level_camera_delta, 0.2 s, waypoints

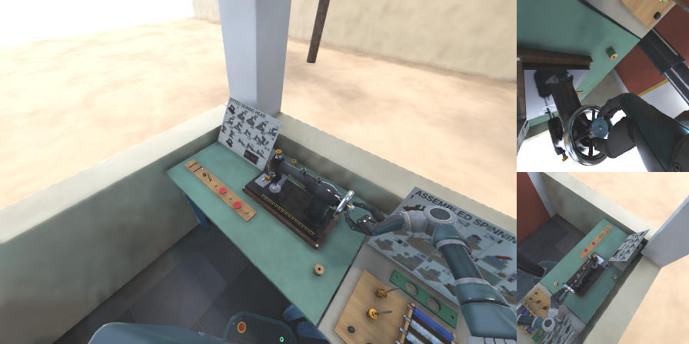R 327 570 318, -73 0 68, -55 59 -59, 32, tips 13 21 124, 24 69 126, 7 68 125, -10 41 59, -21 40 53. Base. Head 13 49. Camera 798, 0 75 66, 100 0 0

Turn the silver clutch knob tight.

R499501500470500528485t505523494i498489497m499491497r500501498l500501499 B500500500 E499500
